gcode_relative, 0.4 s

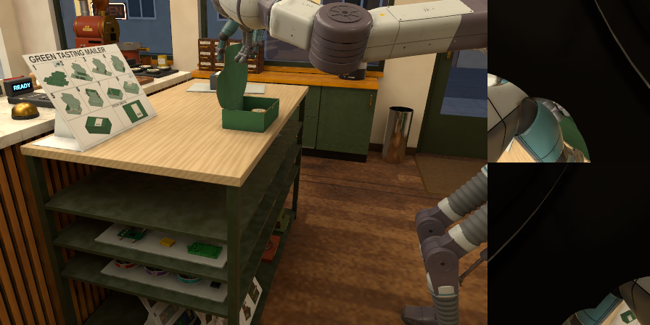R 851 -117 1106, 29 0 -96, -56 81 -17, 65, tips 21 15 153, 30 100 155, 6 101 155. L 830 142 1108, 26 0 -97, 49 86 13, 64, tips 21 -15 153, 30 -100 154, 5 -100 154. Base. Camera 446 1262 1240, 27 -88 -39, -96 -29 1

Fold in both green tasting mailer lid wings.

T1 G91 G1 X0.0 Y0.0 Z0.0 A0.0 B0.0 C0.0 S65.2
T2 G91 G1 X15.2 Y-7.1 Z-4.9 A0.6 B-0.4 C-3.9 S64.2
